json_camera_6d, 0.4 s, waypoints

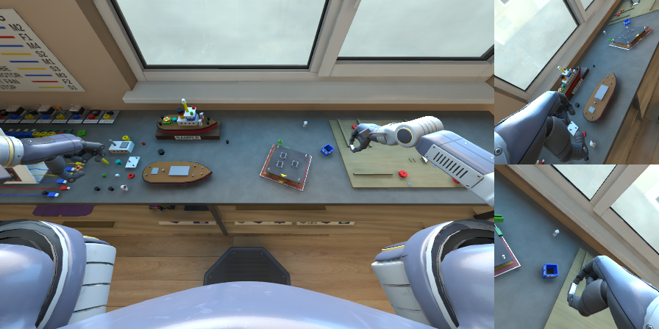R 416 -71 671, 0 52 85, 0 -85 52, 10, tips 15 30 124, 16 64 125, 6 45 63, -10 43 56, -22 42 51. L -419 10 466, 1 54 84, -48 74 -47, 21, tips 17 -22 107, 17 -72 108, 6 -43 74, -10 -40 66, -21 -39 60. Base. Head 0 57. Camera 630, 0 -54 -84
{"right": {"position": [0.416, -0.071, 0.671], "rotation": [-1.000, -0.001, -0.001, 0.000, -0.854, 0.520], "gripper": 0.010, "thumb": [0.015, 0.030, 0.124], "index": [0.016, 0.064, 0.125], "middle": [0.006, 0.045, 0.063], "ring": [-0.010, 0.043, 0.056], "little": [-0.022, 0.042, 0.051]}, "left": {"position": [-0.419, 0.010, 0.466], "rotation": [0.876, 0.404, -0.264, -0.483, 0.739, -0.470], "gripper": 0.021, "thumb": [0.017, -0.022, 0.107], "index": [0.017, -0.072, 0.108], "middle": [0.006, -0.043, 0.074], "ring": [-0.010, -0.040, 0.066], "little": [-0.021, -0.039, 0.060]}, "base": [0.000, 0.000, 0.000], "head": [0.000, 1.000]}

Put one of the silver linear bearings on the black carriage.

{"right": {"position": [0.263, -0.072, 0.672], "rotation": [-0.975, -0.189, 0.117, 0.221, -0.870, 0.441], "gripper": 0.000, "thumb": [0.016, 0.041, 0.121], "index": [0.017, 0.054, 0.122], "middle": [0.006, 0.044, 0.063], "ring": [-0.010, 0.044, 0.056], "little": [-0.022, 0.042, 0.051]}, "left": {"position": [-0.419, 0.010, 0.466], "rotation": [0.876, 0.404, -0.264, -0.483, 0.739, -0.470], "gripper": 0.021, "thumb": [0.017, -0.022, 0.107], "index": [0.017, -0.072, 0.108], "middle": [0.006, -0.043, 0.075], "ring": [-0.010, -0.041, 0.067], "little": [-0.021, -0.038, 0.059]}, "base": [0.000, 0.000, 0.000], "head": [0.000, 1.000]}
